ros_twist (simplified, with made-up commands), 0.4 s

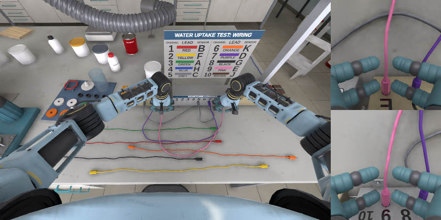R 530 -314 40, 7 0 -100, -1 100 0, 14, tips 19 -15 109, 19 15 109, -19 15 109, -19 -16 109. L 529 17 42, 7 0 -100, 0 100 0, 14, tips 19 15 109, 19 -15 109, -19 -15 109, -19 15 109. Base. Head 0 56. Camera 127 -2 643, 55 0 -83, 0 -100 0

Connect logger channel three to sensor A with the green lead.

right_twist: {linear: {x: -0.086, y: 0.025, z: 0.055}, angular: {x: 0.00, y: 0.04, z: -0.36}}
right_gripper: {position: 0.028}
right_thumb: {thumb_x: 0.000, thumb_y: -0.016, thumb_z: 0.000}
right_index: {index_x: 0.000, index_y: 0.017, index_z: 0.000}
right_middle: {middle_x: 0.000, middle_y: 0.018, middle_z: 0.000}
right_ring: {ring_x: 0.000, ring_y: -0.017, ring_z: 0.000}
left_twist: {linear: {x: -0.081, y: 0.112, z: 0.054}, angular: {x: 0.00, y: 0.04, z: 0.45}}
left_gripper: {position: 0.028}
left_thumb: {thumb_x: 0.000, thumb_y: 0.018, thumb_z: 0.000}
left_index: {index_x: 0.000, index_y: -0.018, index_z: -0.002}
left_middle: {middle_x: 0.000, middle_y: -0.017, middle_z: 0.001}
left_ring: {ring_x: 0.000, ring_y: 0.021, ring_z: 0.000}
cmd_vel: {linear: {x: 0.000, y: 0.000}, angular: {z: 0.000}}
head: {pan: 0.00, tilt: 0.00}
